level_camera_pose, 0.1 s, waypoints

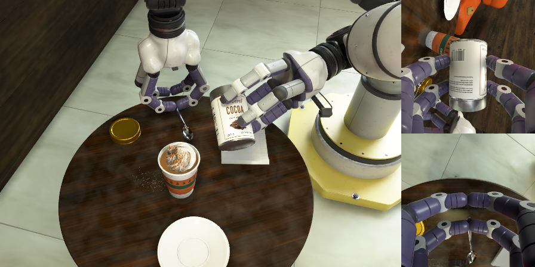R -75 721 736, 0 100 1, 96 0 28, 0, tips 29 -13 210, 29 10 210, -29 13 211, -29 -11 210. L 77 585 554, -83 15 -53, 7 -93 -37, 68, tips 29 46 234, 29 -47 235, -29 -47 234, -29 47 234. Camera 1228, 0 76 65, 100 0 0
R481680434500600501596500528000t500500500i500500500m500500500r500500500 L519646389417515447507407463068t500500500i500500500m500500500r500500500

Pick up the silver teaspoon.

R487671439505600507597494525000t500501499i500499499m500498499r500502499 L519646389417515447507407463054t500490498i500516497m500515497r500482495
